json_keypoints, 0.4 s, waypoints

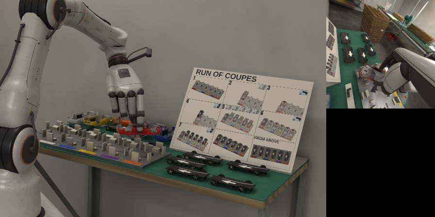R 511 184 94, 15 -5 -99, -29 -96 1, 31, tips 21 31 176, 22 102 178, 9 64 89, -15 61 79, -31 60 72. Base. Camera -260 -1224 497, 51 83 -21, 86 -51 5
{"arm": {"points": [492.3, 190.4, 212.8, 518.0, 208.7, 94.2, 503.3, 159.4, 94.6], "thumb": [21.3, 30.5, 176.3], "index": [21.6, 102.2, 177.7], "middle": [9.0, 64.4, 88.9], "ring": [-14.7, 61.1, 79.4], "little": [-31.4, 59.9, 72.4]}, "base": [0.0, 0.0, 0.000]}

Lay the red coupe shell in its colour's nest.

{"arm": {"points": [405.7, 322.6, 213.5, 423.2, 343.9, 95.4, 427.8, 308.4, 95.1], "thumb": [22.5, 49.0, 172.3], "index": [23.7, 84.8, 174.2], "middle": [9.1, 64.4, 88.8], "ring": [-15.1, 61.6, 79.0], "little": [-30.8, 59.8, 72.4]}, "base": [0.1, 0.0, 0.000]}
